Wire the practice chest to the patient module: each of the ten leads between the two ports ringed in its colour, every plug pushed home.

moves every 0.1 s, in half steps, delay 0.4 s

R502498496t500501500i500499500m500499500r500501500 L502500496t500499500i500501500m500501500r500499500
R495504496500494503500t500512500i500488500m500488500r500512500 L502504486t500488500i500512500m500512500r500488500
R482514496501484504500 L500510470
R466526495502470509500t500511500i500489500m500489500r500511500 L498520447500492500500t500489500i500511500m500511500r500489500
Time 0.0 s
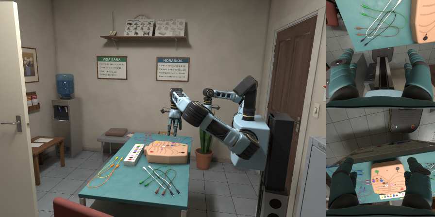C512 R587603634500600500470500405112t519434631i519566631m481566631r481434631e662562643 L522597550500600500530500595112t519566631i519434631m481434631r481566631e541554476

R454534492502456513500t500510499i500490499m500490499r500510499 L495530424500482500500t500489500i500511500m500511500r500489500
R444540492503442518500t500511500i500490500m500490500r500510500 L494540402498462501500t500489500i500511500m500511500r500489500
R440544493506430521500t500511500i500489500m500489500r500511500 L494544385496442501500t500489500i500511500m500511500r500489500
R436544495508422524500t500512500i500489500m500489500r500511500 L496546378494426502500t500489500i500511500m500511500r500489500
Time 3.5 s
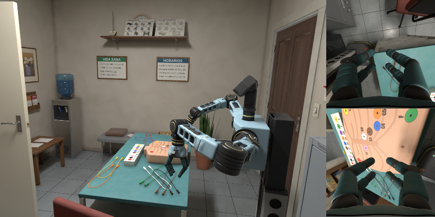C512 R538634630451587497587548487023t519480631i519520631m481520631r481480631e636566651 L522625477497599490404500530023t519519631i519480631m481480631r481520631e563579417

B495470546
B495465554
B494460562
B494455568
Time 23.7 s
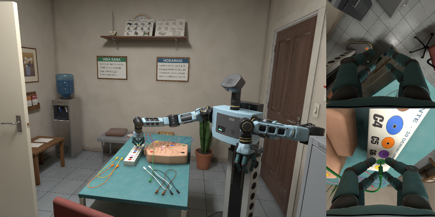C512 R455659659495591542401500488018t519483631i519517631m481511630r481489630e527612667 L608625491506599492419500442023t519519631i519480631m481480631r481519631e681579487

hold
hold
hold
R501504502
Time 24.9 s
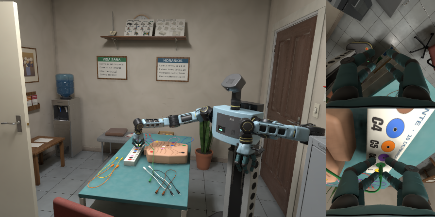C512 R455661659495591542401500489018t519483631i519517631m481511630r481489630e527613667 L608625490506600492419500442023t519519631i519480631m481480631r481519631e681579487

R501504502t500497500i500503500m500506501r500494501
R501500502m500512502r500488502
R501498502m500513502r500486502
R501492502m500509501r500490501
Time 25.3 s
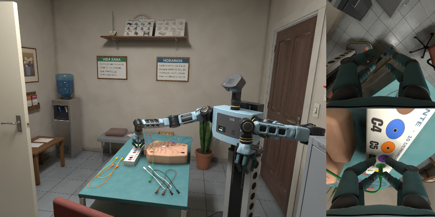C512 R455662659495590542401500489018t519483631i519517631m481511630r481490630e527613667 L608626490506600492419500442023t519519631i519480631m481480631r481519631e681579487

R504486502490500500500m500502500r500498500
R504480505482500499500m500498500
R502478506474500499500r500503500
R502478506474500499500
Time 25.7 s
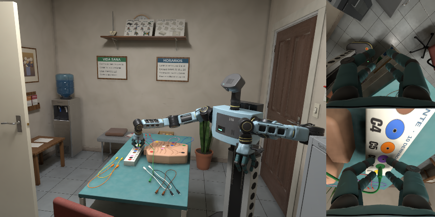C512 R455662659495591542401500489023t519480631i519520631m481521631r481479631e527613667 L608625491506599492419500442023t519519631i519480631m481480631r481519631e681579487

R501484504482500499500
hold
hold
hold
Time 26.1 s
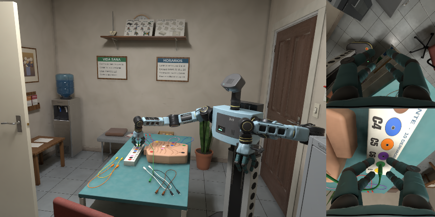C512 R455659659496595532401499489024t519480631i519520631m481520631r481479631e528612669 L608625491506599492419500442023t519519631i519480631m481480631r481519631e681579487

hold
hold
Rr500499500
R504500502
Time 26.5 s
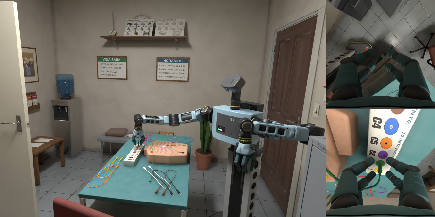C512 R455658659496596526401499489024t519480631i519520631m481520631r481480631e528611671 L608625491506599492419500442023t519519631i519480631m481480631r481519631e681579487

R506500501
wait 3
Rt500503500i500497500m500493500r500508500
Rm500485497r500515497
Rm500485497r500515497
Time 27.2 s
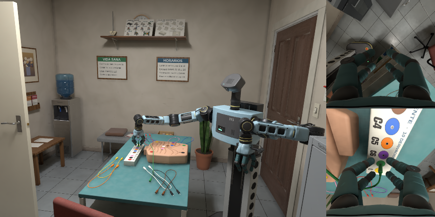C512 R455658659496596526401499489024t519480631i519520631m481520631r481480631e529612672 L608625491506599492419500442023t519519631i519480631m481480631r481519631e681579487

Rm500488497r500512497
Rm500491497r500510497
Rm500486494r500515494
Rm500482491r500517492
Rm500481490r500519490
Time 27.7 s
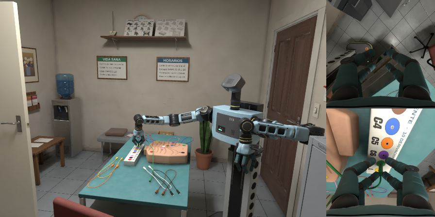C512 R455658659496596526401499489018t519483631i519517631m481509630r481491630e529612672 L608625491506599492419500442023t519519631i519480631m481480631r481519631e681579487

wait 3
R501500502
R500504500
R498510501
R498516501
R500522503
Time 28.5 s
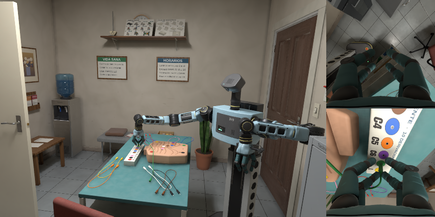C512 R455658659496596526401499489018t519483631i519517631m481509630r481492630e529612672 L608625491506599492419500442023t519519631i519480631m481480631r481519631e681579487

R500526503
R498530504m500490496r500509496
Rm500484493r500513494
Rm500482492r500517492
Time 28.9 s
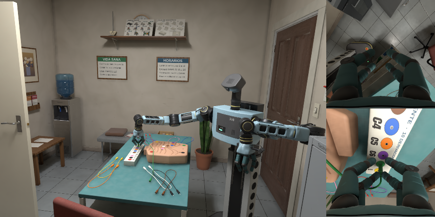C512 R455658659496596526401499489018t519483631i519517631m481509630r481492630e528612671 L608625490506600492419500442023t519519631i519480631m481480631r481519631e681579487

Rm500482491r500517492
Rm500481490
hold
hold
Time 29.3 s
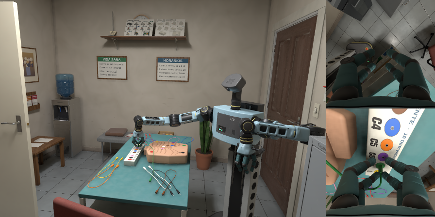C512 R455660659496596527401499489018t519483631i519517631m481509630r481492629e528612670 L609626490506600492419500442023t519519631i519480631m481480631r481519631e681579487

R501508502499500498500t500497500i500503500m500514502r500486502
R503500500m500516502r500484502
Rm500518502r500482502
R502492503m500509501r500489501
R504476499m500501500r500499500
R507458492m500496500r500503500
R507434482501500502500r500504500e492476499
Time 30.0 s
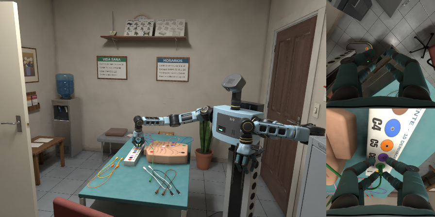C512 R455661659496596527401499489021t519481631i519519631m481515630r481485630e528613670 L608626490506600492419500442023t519519631i519480631m481480631r481519631e680579487

R511418472r500503500
R523408448
R538408424500498500500
R555430399500494500500e486474485
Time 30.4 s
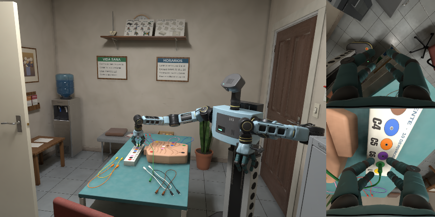C512 R455659659496596527401499489024t519480631i519520631m481523631r481477631e528612671 L608625491506599492419500442023t519519631i519480631m481480631r481519631e681579487

R568458384502494499500e487464490
R577488375500494497500e486464485
R581502375500494497500e485472474
R580510373500494497500e484486455
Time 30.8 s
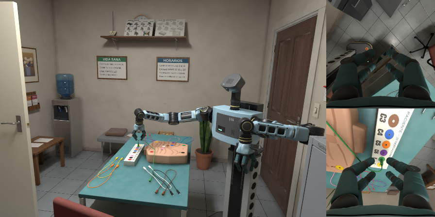C512 R458643650495596527401498488024t519480631i519520631m481520631r481480631e527608670 L608625491506599492419500442023t519519631i519480631m481480631r481519631e681579487

R578512374500494497500e484490445
R570516380e483486438
R562522392499496498500e486480441
R547526410e488478444
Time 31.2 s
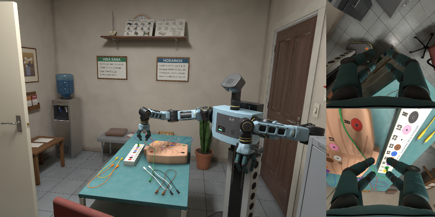C512 R470638629494596528401498484024t519480631i519520631m481520631r481480631e525602668 L608625491506599492419500442023t519519631i519480631m481480631r481519631e681579487

R538528427499498498500e491476452
R527524445e493478458
R519518461
R512510479
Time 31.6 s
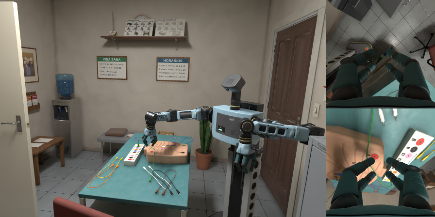C512 R481640610494595529402499481024t519480631i519520631m481520631r481480631e522600658 L608625490506599492419500442023t519519631i519480631m481480631r481519631e681579487

hold
hold
R501500502
hold
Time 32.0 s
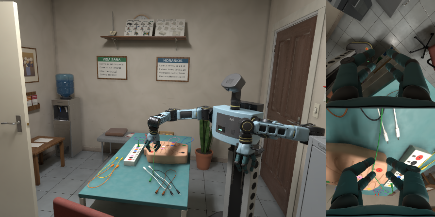C512 R487644597494595530402500480024t519480631i519520631m481520631r481480631e521596651 L608625490506599492419500442023t519519631i519480631m481480631r481519631e681579487

hold
hold
R500500503
hold
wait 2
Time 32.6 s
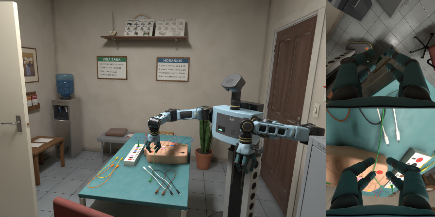C512 R488645595494596529402500480024t519480631i519520631m481520631r481480631e521596650 L608625490506599492419500442023t519519631i519480631m481480631r481519631e681579487

R502512493503502500500
R505528484507506500500
R506548475516514501500
R508560471521520502500
R508570474524522502500
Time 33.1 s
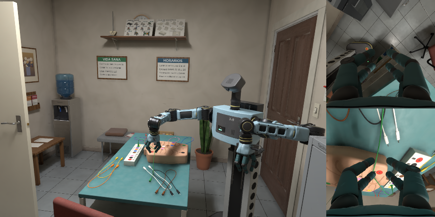C512 R488646595494596529402500481024t519480631i519520631m481520631r481480631e521596650 L608625490506599492419500442023t519519631i519480631m481480631r481519631e681579487

R508572481524520505500
R506566495518514504500
R505554506510508503500
R502540513
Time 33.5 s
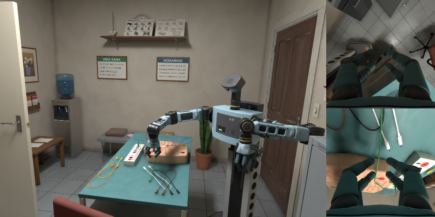C512 R489654591497592539401502489024t519480631i519520631m481520631r481480631e521599641 L608625490506599492419500442023t519519631i519480631m481480631r481519631e681579487

R502528513
R500516510
hold
hold
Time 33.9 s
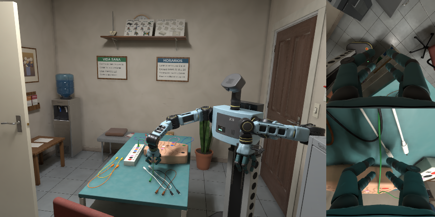C512 R490666590500588548400501498024t519480631i519520631m481520631r481480631e524605631 L608626490506600492419500442023t519519631i519480631m481480631r481519631e681579487

hold
Rt500506500i500495500m500494500r500505500
hold
Ri500495500m500494500r500505500
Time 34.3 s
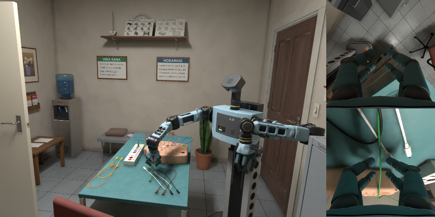C512 R490669591500588548400501498024t519480631i519520631m481520631r481480631e524606632 L608625490506599492419500442023t519519631i519480631m481480631r481519631e681579487

Rt500506500i500495500m500494500r500505500
Rt500506500i500495500m500494500r500505500
Rt500506500i500495500m500494500r500505500
Rt500506500i500495500m500494500r500505500
Rt500505500i500495500m500494500r500505500
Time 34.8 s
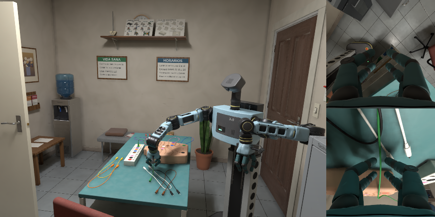C512 R490669591500588548400501498014t519485631i519516631m481515631r481484631e524606632 L608625490506600492419500442023t519519631i519480631m481480631r481519631e681579487

Ri500495500r500505500
Rt500506500i500495500m500494500r500505500
Ri500494500m500494500r500506500
Ri500493499m500494499r500507499
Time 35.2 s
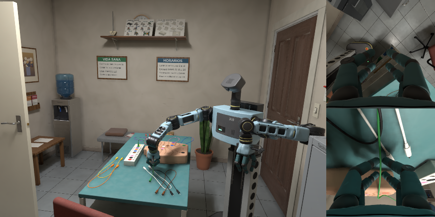C512 R489669591500588548400501498002t519492631i519510631m481509631r481490631e524606632 L608625490506600492419500442023t519519631i519480631m481480631r481519631e681579487

Ri500491499r500508499
Rt500509496i500488495m500488494r500511495
R502498503t500516491i500478488m500478487r500521488
R504488505t500527483i500464473m500463473r500536474
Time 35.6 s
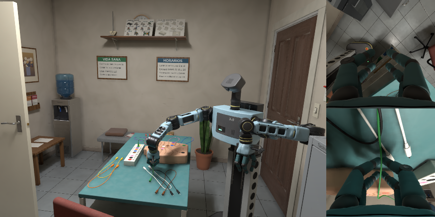C512 R489669591500588548400501498000t519495633i519509633m481505633r481492632e524606632 L608626490506600492419500442023t519519631i519480631m481480631r481519631e681579487

R503474508t500535472i500453454m500453453r500546455
R503456510t500536470i500452451m500452450r500547452e491474512
R501440512498502501500e490464520
R502426516494506505500t500535471e484444529
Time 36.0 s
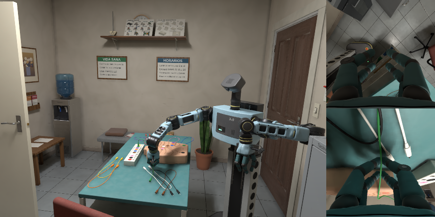C512 R490668591500588548400501498000t519496633i519507633m481505633r481494633e524606632 L608626490506600492419500442023t519519631i519480631m481480631r481519631e681579487

R500416520487510510500e485436546
R497408520480516513500e487430557
R496406521476520515500e494438562 Le497496500
R492406519472524516500e498448561
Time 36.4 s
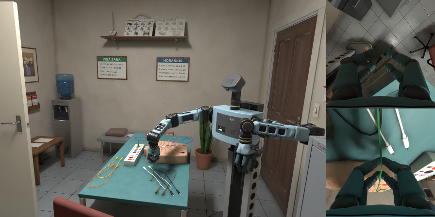C512 R490660592499588547400500499000t519498631i519507633m481504632r481495632e523603635 L608626490506600492419500442023t519519631i519480631m481480631r481519631e681579487

R488406517469526516500
R482406516466526515500
R476408515465528513500
R471410514464528512500
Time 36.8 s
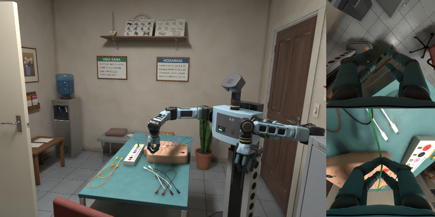C512 R489644595495593536401492509000t519498631i519507633m481504632r481495632e520591645 L608626490506600492419500442023t519519631i519480631m481480631r481519631e681579487

R467412512464528512500
R459414508463528510500
R454420505464528509500
R444430495465528506500
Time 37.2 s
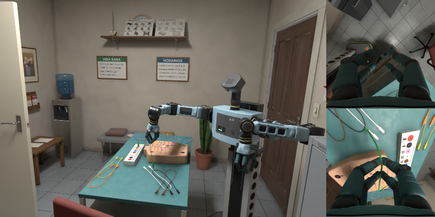C512 R485628597491598517405486527000t519498631i519507633m481504632r481495632e521585656 L608625490506600492419500442023t519519631i519480631m481480631r481519631e681579487

R436442485465526506500
R434458475469524506500
R436474471474520505500e496488468
R444490469480514503500
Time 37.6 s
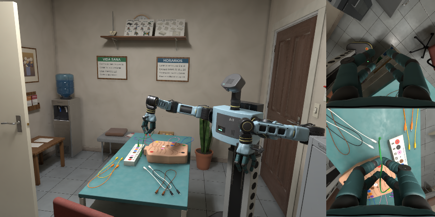C512 R477613598486599497412489546000t519498631i519507633m481504632r481495632e523582662 L608625491506599492419500442023t519519631i519480631m481480631r481519631e681579487

R453500470485510504500
R464504475
R474504479497502502500
hold
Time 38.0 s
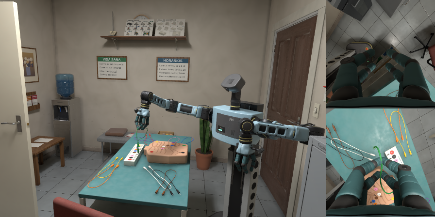C512 R466606593483597481420497559000t519498631i519507633m481504632r481495632e522580659 L608625490506599492419500442023t519519631i519480631m481480631r481519631e681579487

R496502495
hold
hold
hold
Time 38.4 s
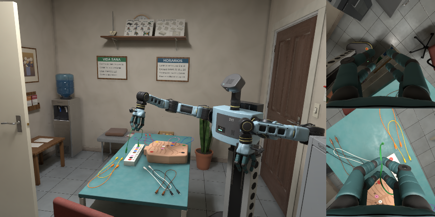C512 R459607589482596477422500562000t518498631i519507633m481504632r481495632e522579652 L608625490506599492419500442023t519519631i519480631m481480631r481519631e681579487

hold
hold
hold
hold
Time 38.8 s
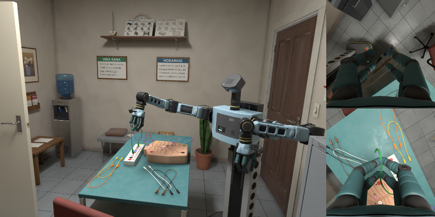C512 R459607588481595477422500562000t518498631i519507633m481504632r481495632e521579651 L608625491506599492419500442023t519519631i519480631m481480631r481519631e681579487

hold
hold
hold
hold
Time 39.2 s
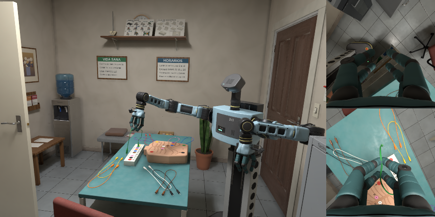C512 R459607588481595477422500562000t518498631i519507633m481504632r481495632e521579651 L608625490506599492419500442023t519519631i519480631m481480631r481519631e681579487

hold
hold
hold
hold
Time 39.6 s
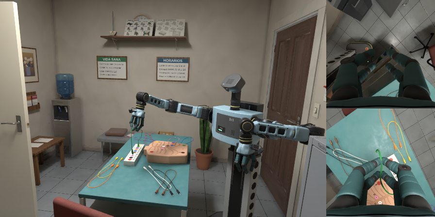C512 R459607588481595477422500562000t519498631i519507633m481504632r481495632e521579651 L608625490506599492419500442023t519519631i519480631m481480631r481519631e681579487

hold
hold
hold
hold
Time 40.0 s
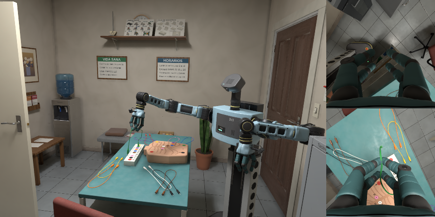C512 R459607588481595477422500562000t518498631i519507633m481504632r481495632e521579651 L608625490506599492419500442023t519519631i519480631m481480631r481519631e681579487

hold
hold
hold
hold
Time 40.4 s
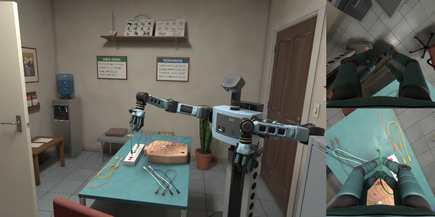C512 R459607588481595477422500562000t519498631i519507633m481504632r481495632e521579651 L608625490506599492419500442023t519519631i519480631m481480631r481519631e681579487

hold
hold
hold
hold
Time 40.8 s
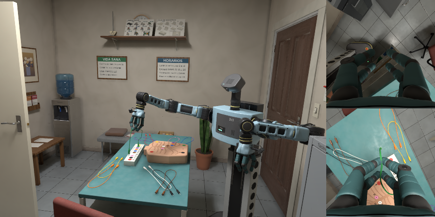C512 R459607588481595477422500562000t518498631i519507633m481504632r481495632e521579651 L608625490506599492419500442023t519519631i519480631m481480631r481519631e681579487

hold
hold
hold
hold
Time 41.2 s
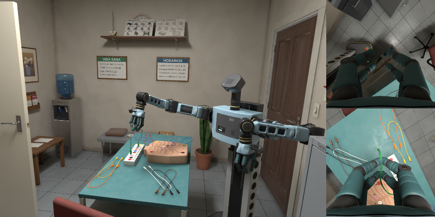C512 R459607588481595477422500562000t519498631i519507633m481504632r481495632e521579651 L608625490506599492419500442023t519519631i519480631m481480631r481519631e681579487

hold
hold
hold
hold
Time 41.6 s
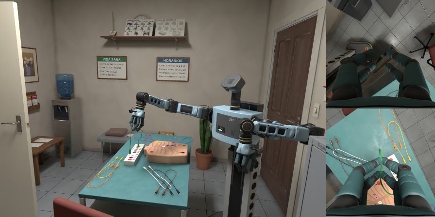C512 R459607588481595477422500562000t518498631i519507633m481504632r481495632e521579651 L608625490506599492419500442023t519519631i519480631m481480631r481519631e681579487

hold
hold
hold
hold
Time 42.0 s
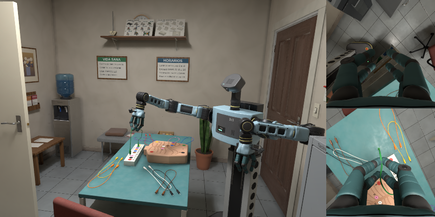C512 R459607588481595477422500562000t519498631i519507633m481504632r481495632e521579651 L608625490506599492419500442023t519519631i519480631m481480631r481519631e681579487

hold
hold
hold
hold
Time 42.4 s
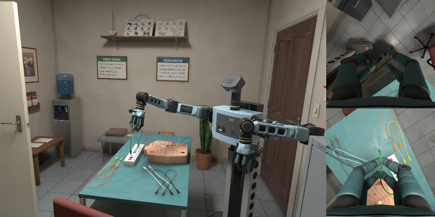C512 R459607588481595477422500562000t518498631i519507633m481504632r481495632e521579651 L608625490506599492419500442023t519519631i519480631m481480631r481519631e681579487

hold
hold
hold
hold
